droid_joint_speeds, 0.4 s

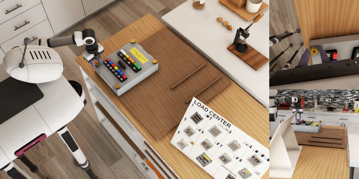R joints -110 110 65 134 58 92 -126, 486 169 93, 1 -1 -100, 100 10 1, 33. Torso joints 542. Base. Camera 64 -862 1476, 29 46 -84, 79 -61 -6

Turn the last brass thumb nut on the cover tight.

[0.04, -0.08, -0.04, 0.00, 0.04, 0.08, -0.64, 1.00, -0.002, 0.000, 0.000, 0.000]
